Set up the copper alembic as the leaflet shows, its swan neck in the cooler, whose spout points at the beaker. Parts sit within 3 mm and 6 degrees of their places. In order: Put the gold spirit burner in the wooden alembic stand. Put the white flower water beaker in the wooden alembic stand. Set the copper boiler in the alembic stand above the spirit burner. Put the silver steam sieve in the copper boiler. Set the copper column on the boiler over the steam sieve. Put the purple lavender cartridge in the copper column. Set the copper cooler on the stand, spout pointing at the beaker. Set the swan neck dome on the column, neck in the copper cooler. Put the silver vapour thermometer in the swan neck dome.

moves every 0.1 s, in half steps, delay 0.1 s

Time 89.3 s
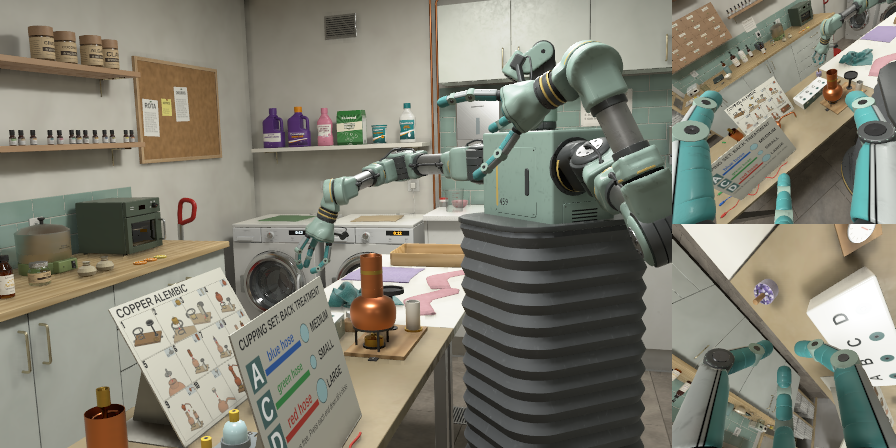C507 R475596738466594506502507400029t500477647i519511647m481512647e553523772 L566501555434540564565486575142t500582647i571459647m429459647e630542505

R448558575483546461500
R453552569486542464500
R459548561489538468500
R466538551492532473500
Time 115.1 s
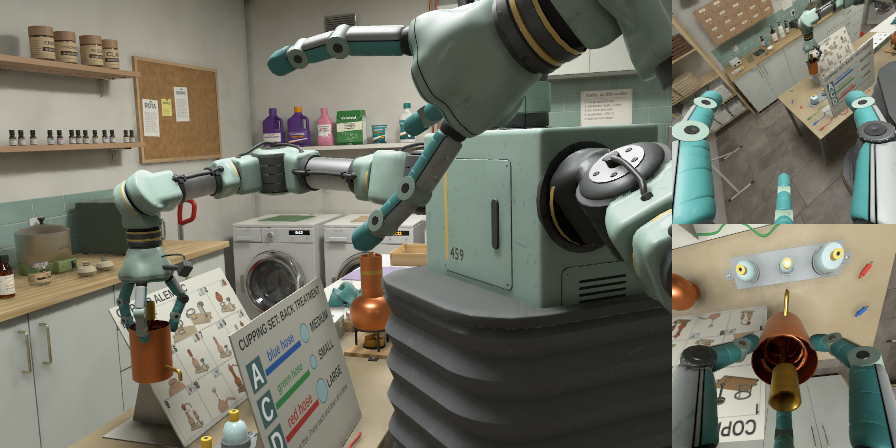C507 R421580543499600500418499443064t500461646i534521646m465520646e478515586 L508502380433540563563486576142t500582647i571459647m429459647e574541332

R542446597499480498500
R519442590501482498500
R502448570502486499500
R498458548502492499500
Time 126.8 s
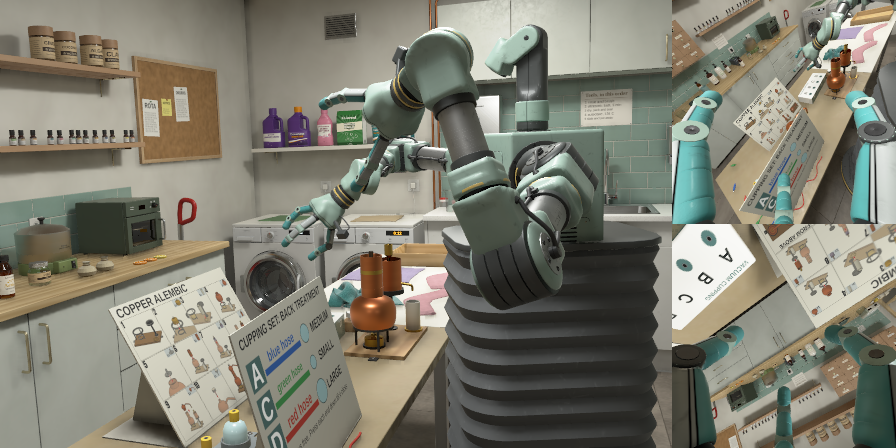C507 R473565656427567515432429481101t500442647i551529647m449529647e542513712 L514502519460540582586486549142t500582647i571459647m429459647e558541451

R468572376476520473500
R472580378475520464500
R475584378474522457500
R475586378475522454500
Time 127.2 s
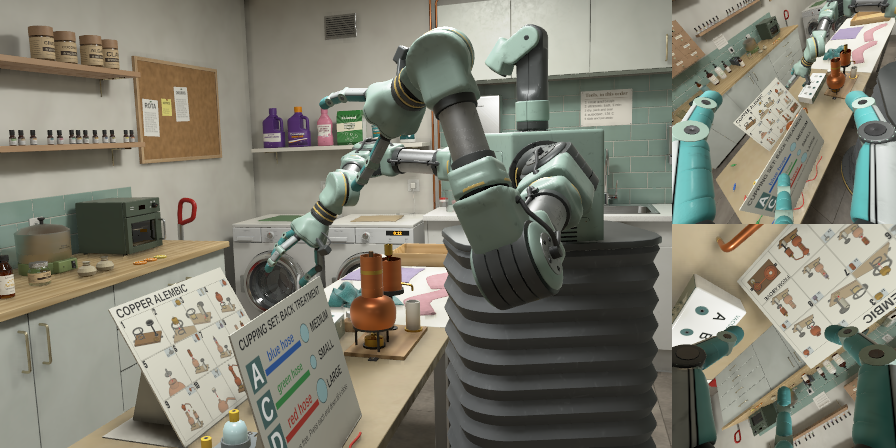C507 R468579634443582512418443500101t500441647i551529647m449529647e523515692 L515502519460540582586486549142t500582647i571459647m429459647e558541451

R475586378476522453500
R475588378476522453500
R474588381479524453500
R474586384482524454500
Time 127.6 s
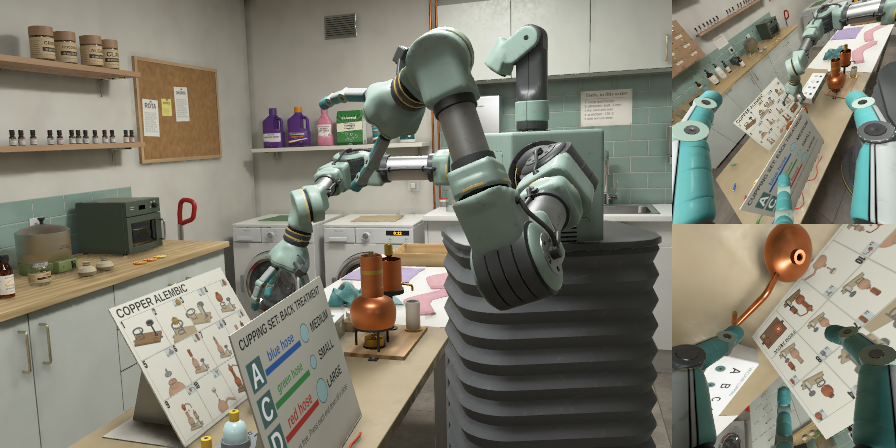C507 R464596613471595507406470519101t500441647i551529647m449529647e511523670 L515502519460540582586486549142t500582647i571459647m429459647e558541451

R475578393484522457500
R480568406488520462500
R485550430490516473500
R492534454494512482500
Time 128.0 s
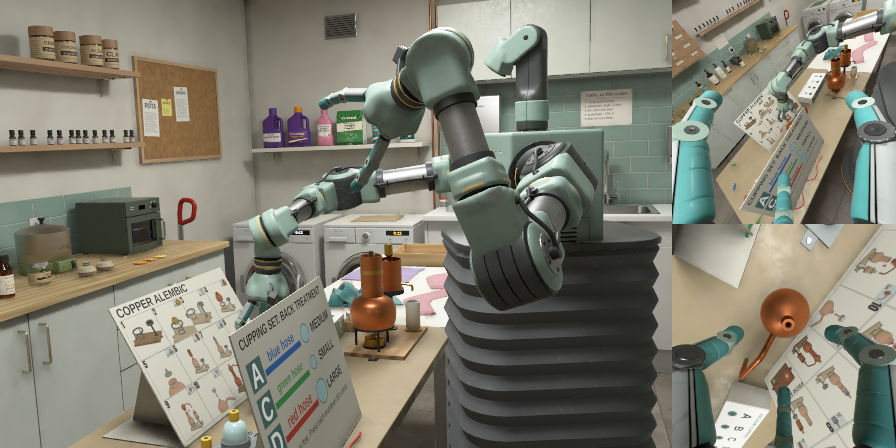C507 R461609595496600502405496532101t500442647i551529647m449529647e507533647 L514502519460540582586486549142t500582647i571459647m429459647e558541451

R497518478496506491500
hold
hold
hold
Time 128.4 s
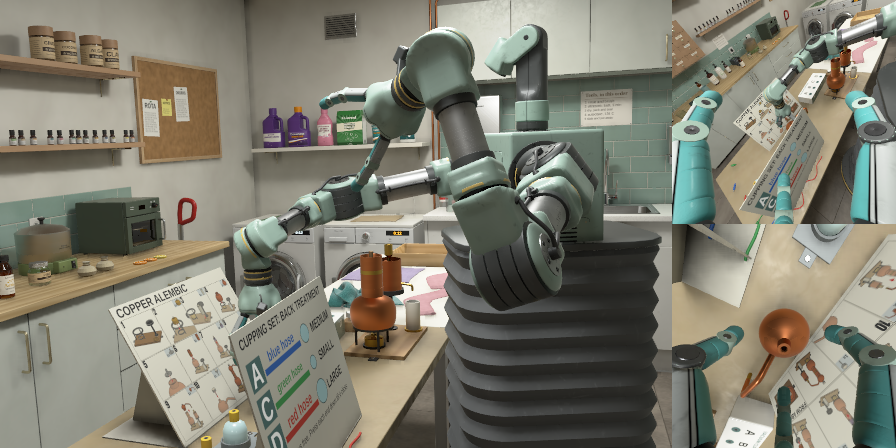C507 R460612591501600500406501535101t500442647i551529647m449529647e507536642 L515502519460540582586486549142t500582647i571459647m429459647e558541451

hold
hold
hold
R503496505
R502496506
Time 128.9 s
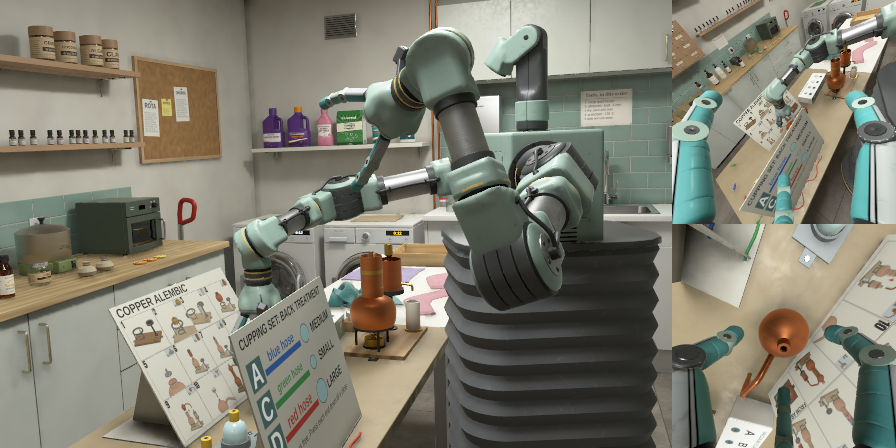C507 R460612591500600500406500535101t500442647i551529647m449529647e507536642 L515502519460540582586486549142t500582647i571459647m429459647e558541451

hold
hold
hold
R504504502
R504510502t500504500i498499500m503498500
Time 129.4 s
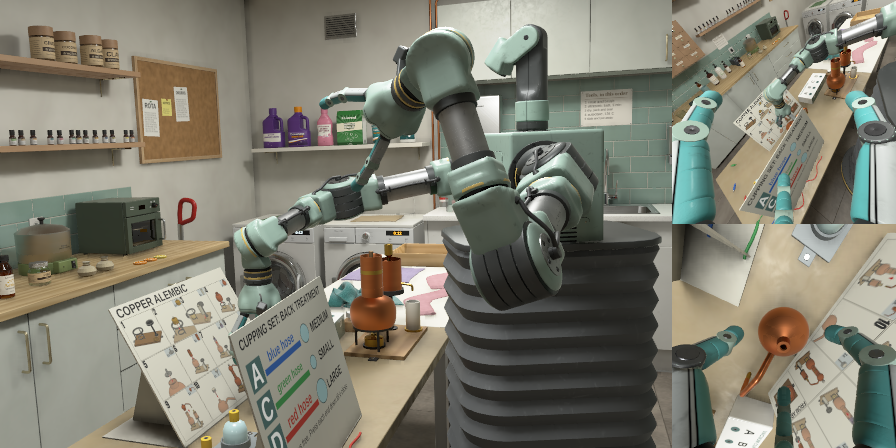C507 R460611592500600500406500535101t500442647i551529647m449529647e507536642 L515502519460540582586486549142t500582647i571459647m429459647e558541451

R504524502i497498500
R504532502t500503500
R504546502t500503500i497498500m504498500
R504552502500498503500t500510499i488493499m513493499
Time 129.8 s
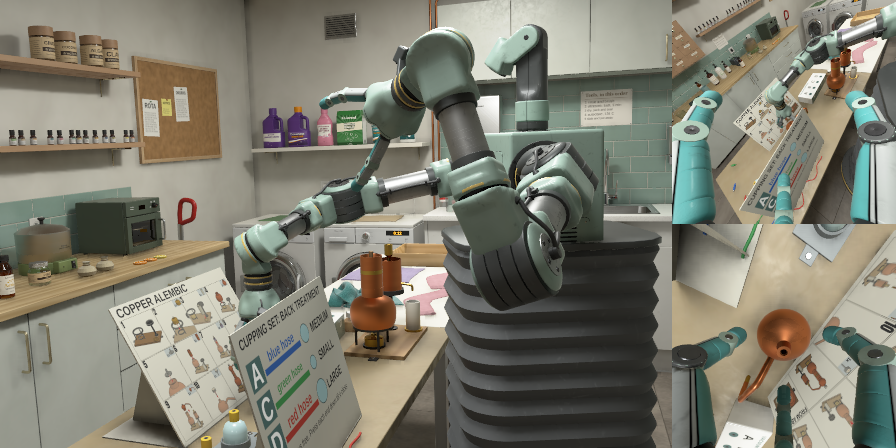C507 R460616592501600500406500535095t500445647i549528647m452528647e507539641 L515502519460540582586486549142t500582647i571459647m429459647e558541451

R504556502t500500499i497498500m504498500
R504550502t500496500i502502500m496502500
R504542502500500500500
R503532500
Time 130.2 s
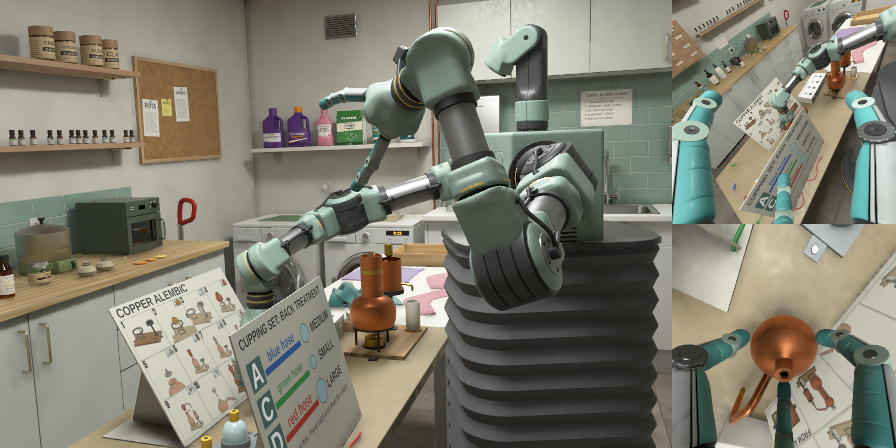C507 R460626592500600500406500534089t500446646i545526647m455526646e509546639 L515502519460540582586486549142t500582647i571459647m429459647e558541451

R504522502
R502510503
R504504502
hold
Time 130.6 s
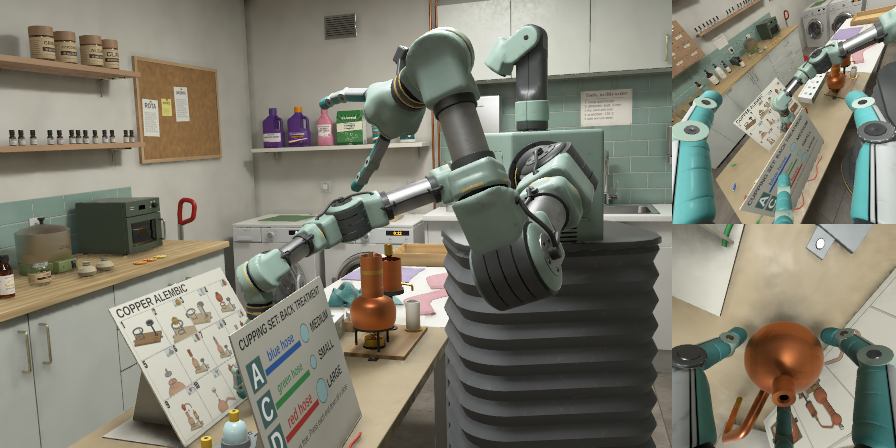C507 R460630592500600500406500534093t500445647i547527647m452527646e510548637 L515502519460540582586486549142t500582647i571459647m429459647e558541451

hold
Rt500505500i497498500m504498500
Rt500512500i490494500m511494500
hold
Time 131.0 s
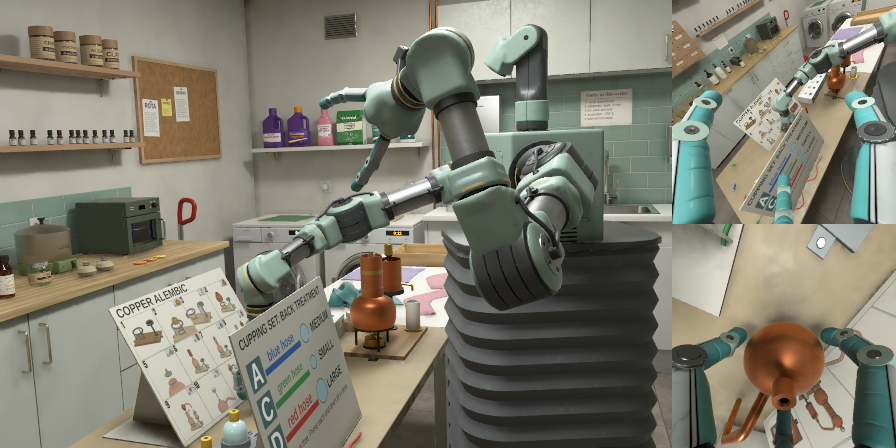C507 R460630592500600500406500534089t500448647i545527647m454526646e510548637 L515502519460540582586486549142t500582647i571459647m429459647e558541451

Rt500508499i489494498m511494499
Rt500520495i474485492m527485492
Rt500533489i460477482m541476482
Rt500535488i458476480m543475480
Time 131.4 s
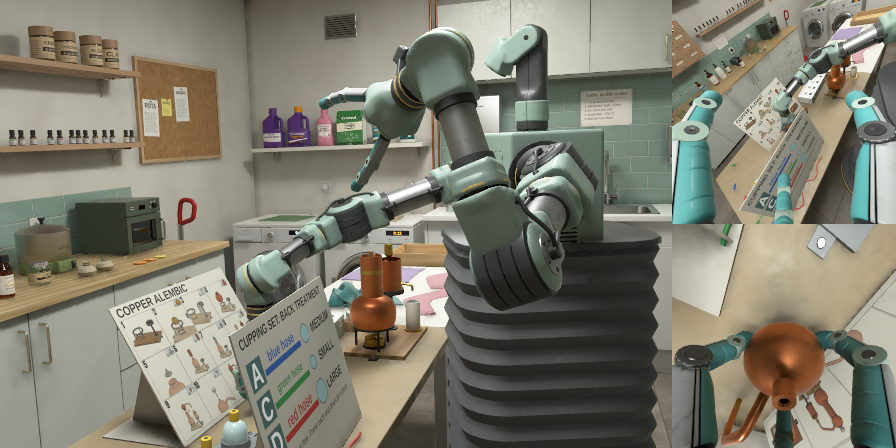C507 R460631592500600500406500534076t500455646i540523646m459523646e510548637 L515502519460540582586486549142t500582647i571459647m429459647e558541451

Rt500532490i460477482m541477482
Rt500529492i463478485m539478485
Rt500527492i465479486m537480486
Rt500525493i466481487m535481487
Ri467481488m534481488
Rt500524494i468482489
hold
R504494502
R504492502m533482489
hold
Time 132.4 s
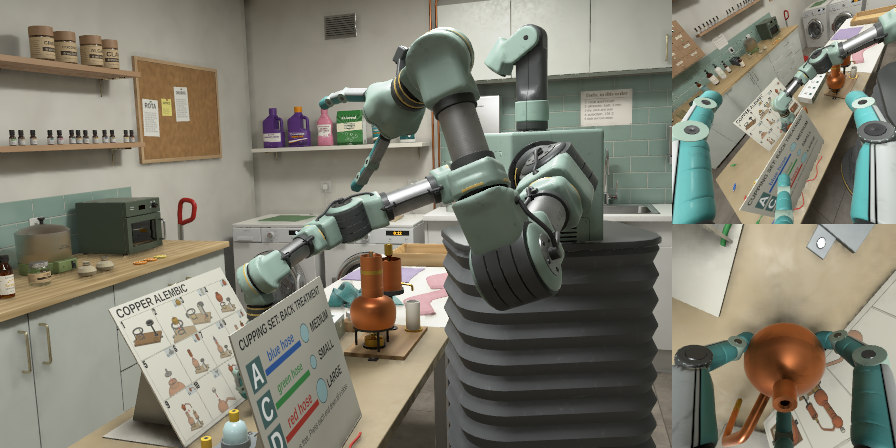C507 R460630592500600500406500534076t500455646i540523646m460523646e510548637 L515502519460540582586486549142t500582647i571459647m429459647e558541451

hold
hold
R504490502
R505482504
R509464509
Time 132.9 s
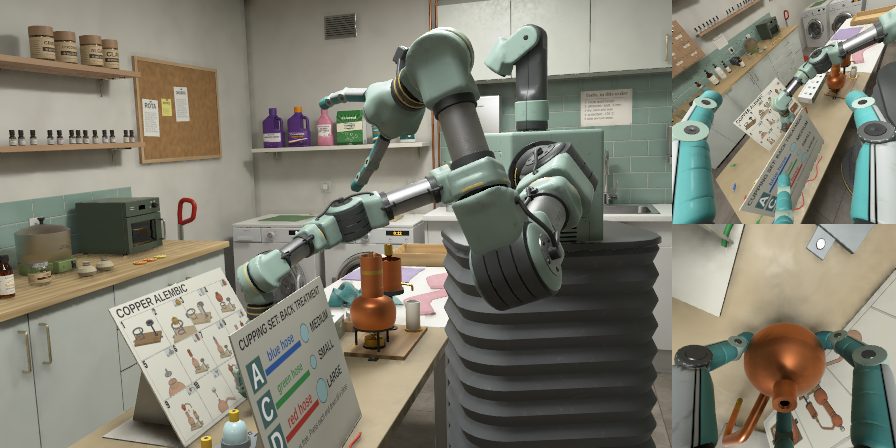C507 R460629592500600500406500534076t500455646i540523646m460523646e509548638 L515502519460540582586486549142t500582647i571459647m429459647e558541451

R512444516
R521414529e488440553
R529394541
R541376557500498500500
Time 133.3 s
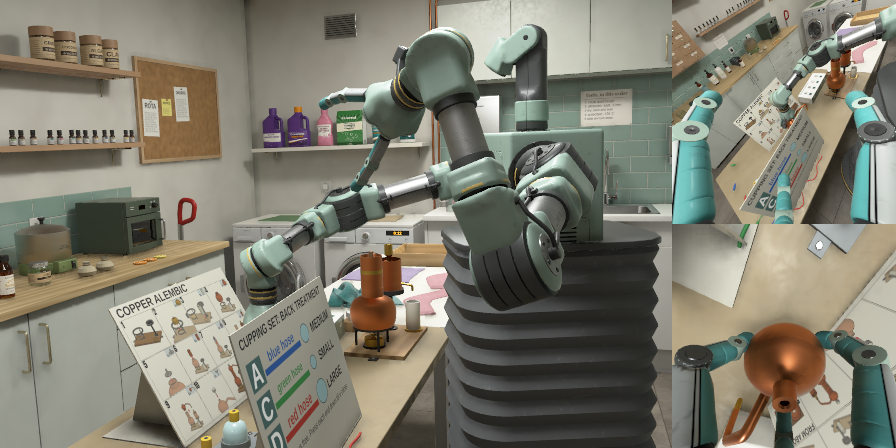C507 R463617595499600500406499534076t500455646i540523646m460523646e508538648 L514502519460540582586486549142t500582647i571459647m429459647e558541451

R547370567t500523494i468483489
R552366573
R552364573500498497500
R552364573
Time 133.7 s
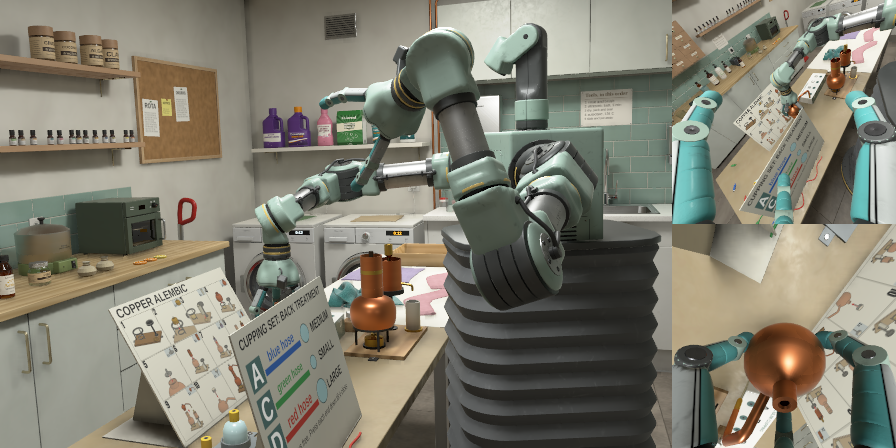C507 R471595607499600499406499533076t500455646i540523646m460523646e510522666 L515502519460540582586486549142t500582647i571459647m429459647e558541451

R552364573
R553364575502498499500
R554366577
R556376583502498499500
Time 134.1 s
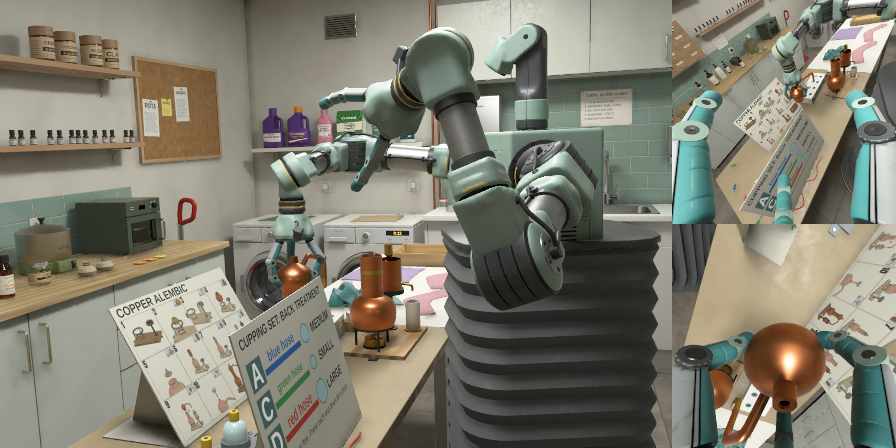C507 R479572620499600500405499532076t500455646i540523646m460523646e517506680 L515502519460540582586486549142t500582647i571459647m429459647e558541451

R560392588
R568418599500498497500
R575442609
R583466620
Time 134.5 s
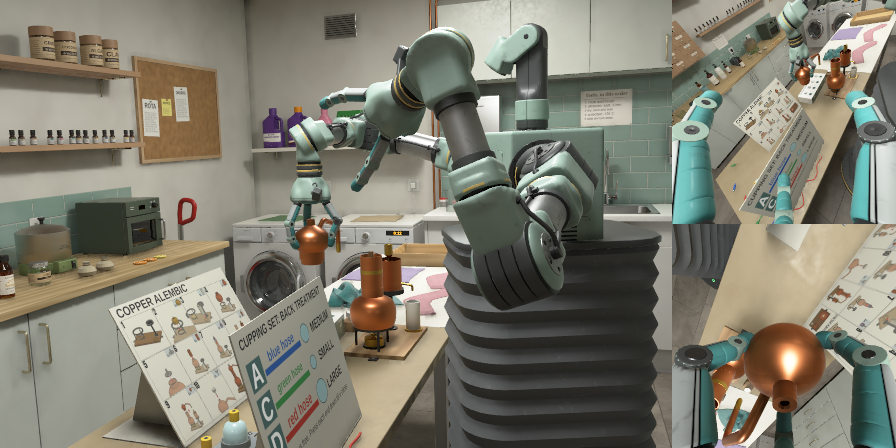C507 R490557636499600500405499531076t500455646i540523646m460523646e530496696 L515502519460540582586486549142t500582647i571459647m429459647e558542451

R587482627502498499500
R591494632
R592498633i467484489
R591500632500498497500
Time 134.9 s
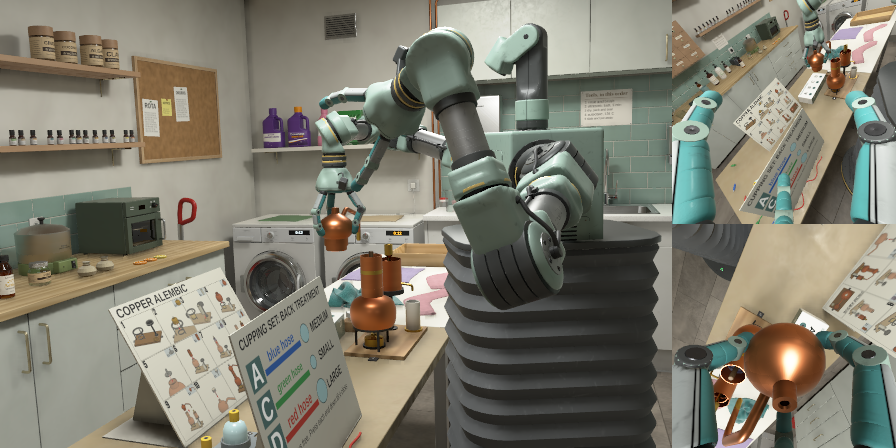C507 R505555659499600500405499530076t500455646i540523646m460523646e549499714 L515501519460540582586486549142t500582647i571459647m429459647e558542451

R590504627
R582510616
R572514601502498499500
R553514578
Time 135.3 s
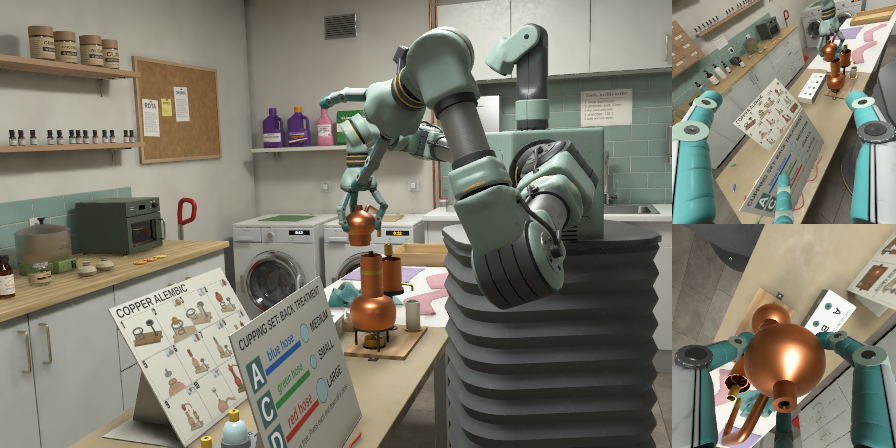C507 R519557679499600499404499529076t500456646i539524646m459523646e572508726 L515501519460540582586486549142t500582647i571459647m429459647e558542451

R537512552m534483488
R520506528
hold
hold
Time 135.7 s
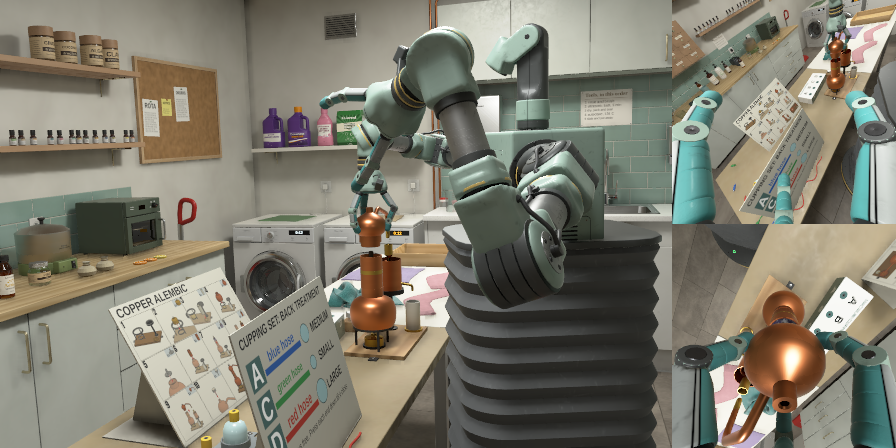C507 R523559687499600499404500528076t500456646i540524646m459523646e579513729 L515501519460540582586486549142t500582647i571459647m429459647e558542451

hold
hold
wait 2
R503498498
hold
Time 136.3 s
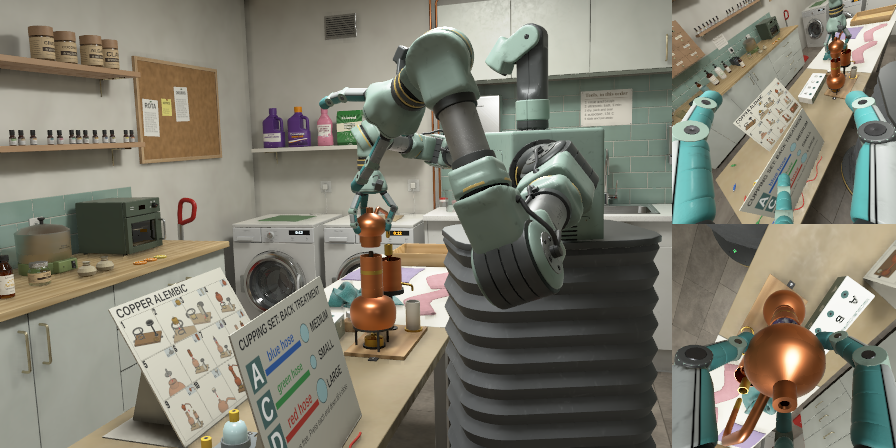C507 R524559687500600500404500528076t500456646i540524646m459523646e579512729 L515501519460540582586486549142t500582647i571459647m429459647e558541451

R502498496
hold
hold
hold
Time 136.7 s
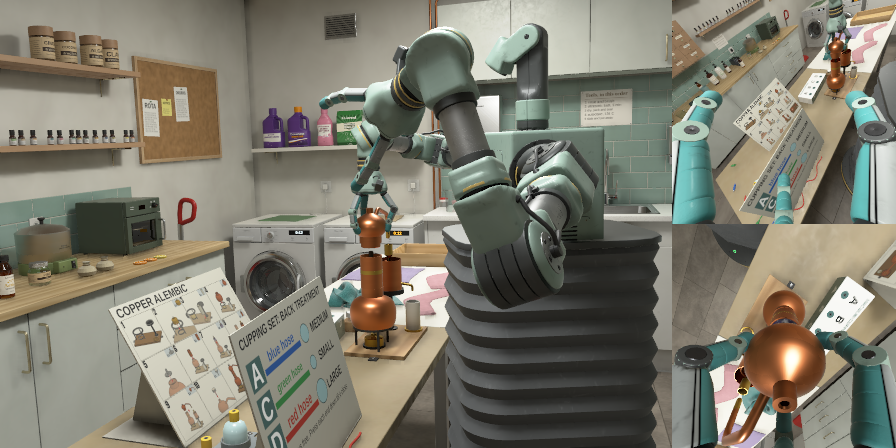C507 R523560686500600500404500528076t500456646i540524646m459523646e579512729 L515501519460540582586486549142t500582647i571459647m429459647e558541451

R503498500
R503502500502500499500
R503508500
R504512499504500499500
R504518499m535484488
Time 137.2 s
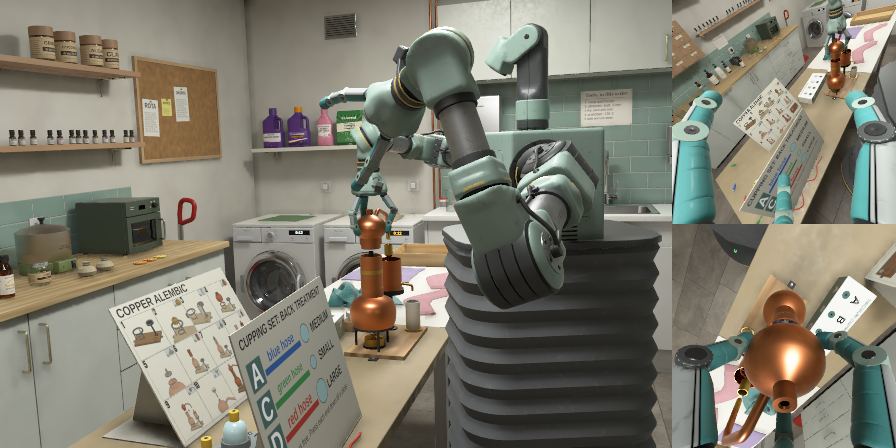C507 R523561686500600500404500528076t500456646i540524646m459523646e579513729 L515501519460540582586486549142t500582647i571459647m429459647e558541451

R504520499
R503522500
R504520499
R503516498
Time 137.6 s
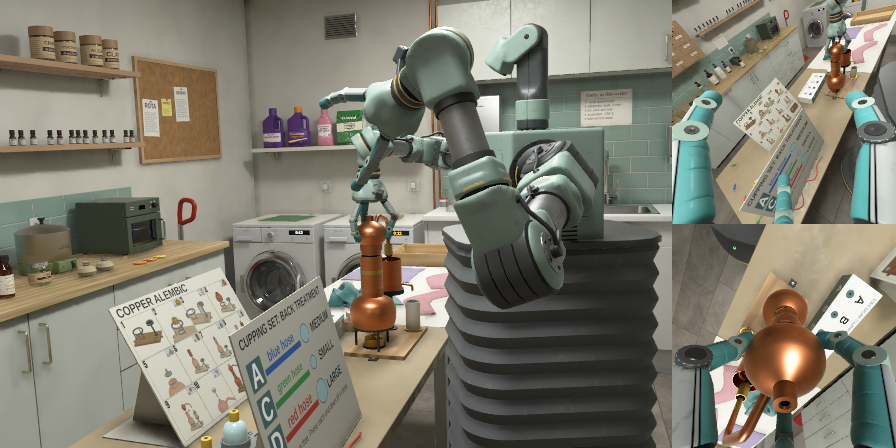C507 R524566686500600501404500528076t500456646i540524646m460524646e579514729 L515501519460540582586486549142t500582647i571459647m429459647e558541451

R503512498
R503508498
R504504499
hold
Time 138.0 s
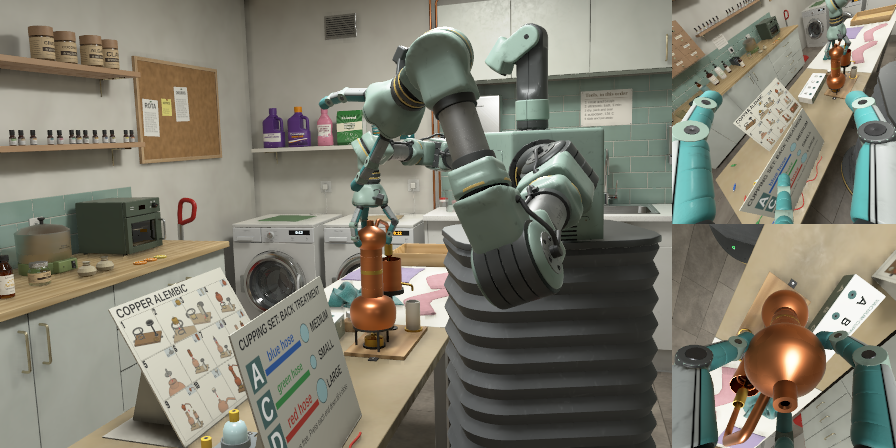C507 R524568686500600501404500528076t500456646i540524646m460524646e579515729 L515501519460540582586486549142t500582647i571459647m429459647e558541451

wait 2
R502498499t500517497i475487494m526487493
Rt500506499i491496499m509495499
Rt500499500i501500500m499500500
Rt500498500i502501500m499501500
Rt500497500i502501500m498501500
Rt500496500i503502500m497502500
Rt500492500i506503500m494503500
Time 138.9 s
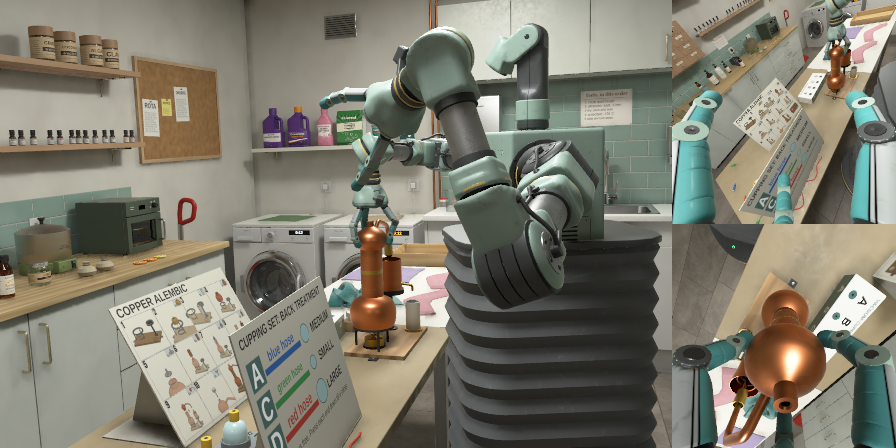C507 R524568686500600502404500528082t500453646i543525646m457526646e579515729 L515501519460540582586486549142t500582647i571459647m429459647e558541451

R503496500i505502500m495502500
Ri503501500m498501500
hold
hold
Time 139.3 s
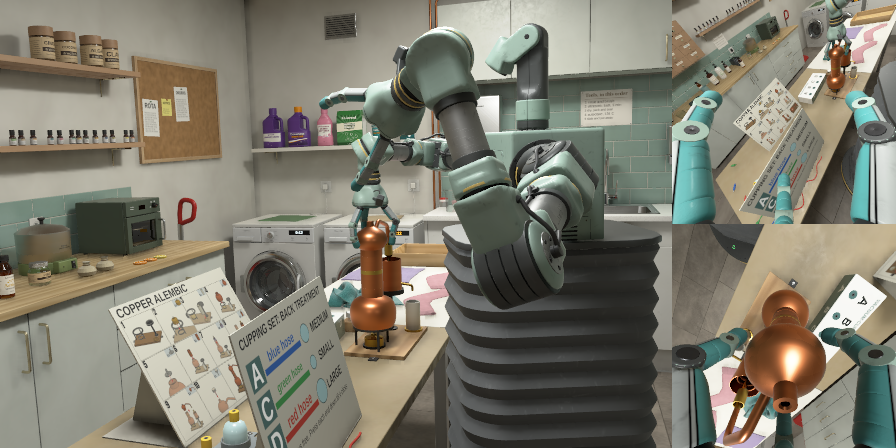C507 R524568686500600502404500528094t500445646i547527646m452528646e579515729 L515501519460540582586486549142t500582647i571459647m429459647e558541451

hold
R502492499
R502484499
R502466499
R502448499
R500426497501500504500
